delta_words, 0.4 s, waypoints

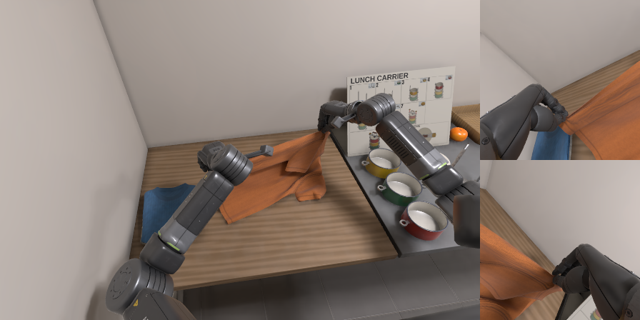R 255 579 743, -12 96 25, -44 -28 86, 0, tips 15 40 125, 22 50 126, 3 48 125, -12 47 122, -27 49 110. L -86 580 571, -12 96 26, 40 29 -87, 0, tips 14 -45 124, 22 -49 125, 7 -53 127, -12 -46 122, -28 -49 109. Base. Camera 764, -3 69 72, 100 4 0

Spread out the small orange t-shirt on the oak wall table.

R up 1 near 1t507544473i496474486m503487493r500500500l500500500 L up 1 near 2 tipaway 0t508460474i495525486m498515492r500500500l500500500 B504500500
